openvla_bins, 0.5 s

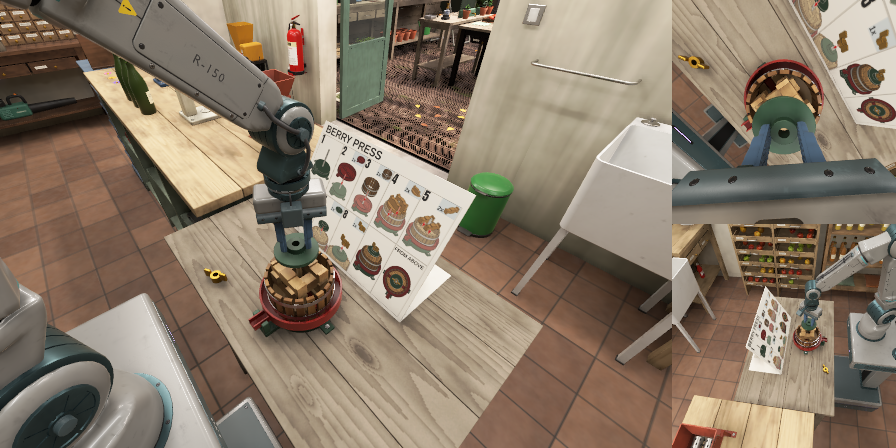R -74 34 547, 0 74 67, 98 -13 14, 33. Base. Camera 582, 0 -74 -67

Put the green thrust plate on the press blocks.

128 133 133 129 129 127 54 128 128 128
